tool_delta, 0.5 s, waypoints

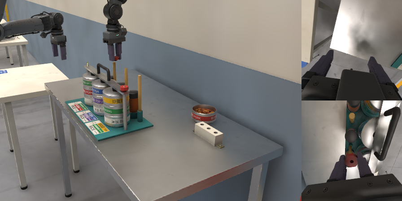R -166 332 1349, 1 100 0, -70 0 -72, 31. L -528 403 1671, 0 100 0, 66 0 -75, 94. Base. Camera 583, 0 38 93, 100 0 0

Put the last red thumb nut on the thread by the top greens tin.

R364531512499499453469 L500500500 B500500500
